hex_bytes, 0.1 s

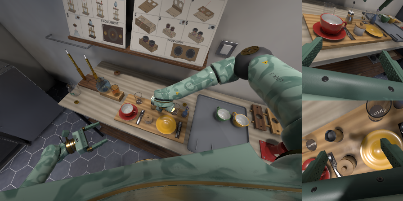R 65 567 351, 7 93 37, 85 14 -51, 102. L -269 605 211, 81 19 56, 58 -12 -81, 110. Base. Camera 724, 0 82 57, 100 0 0

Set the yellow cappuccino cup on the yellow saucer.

8DE8F18167927DB93012F800800800800800800000800800800
